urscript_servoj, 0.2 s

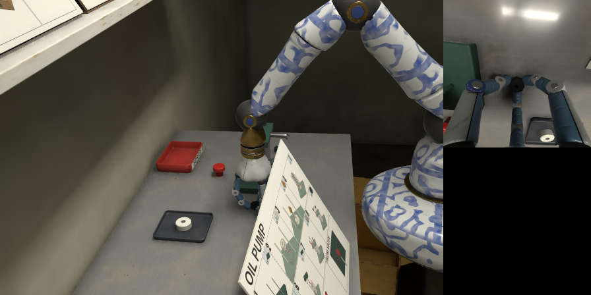R joints -17 34 -1 109 2 36 -62, 486 119 15, 0 0 -100, 23 97 1, 23, tips 0 -20 146, 16 10 146, -17 10 146. Torso joints 507. Base. Camera 116 1060 721, 38 -80 -47, -92 -40 -8
servoj([-0.2902, 0.5968, -0.0236, 1.9100, 0.0286, 0.6293, -1.0907])
rq_move(214)
set_thumb([0.000, -0.020, 0.146])
set_index([0.016, 0.010, 0.146])
set_middle([-0.017, 0.010, 0.146])
set_torso([0.507])
set_base([0.000, 0.000, 0.0000])

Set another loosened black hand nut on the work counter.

servoj([-0.2901, 0.5991, -0.0235, 1.9094, 0.0290, 0.6277, -1.0906])
rq_move(205)
set_thumb([0.000, -0.024, 0.146])
set_index([0.018, 0.011, 0.146])
set_middle([-0.019, 0.011, 0.146])
set_base([0.000, 0.000, 0.0004])
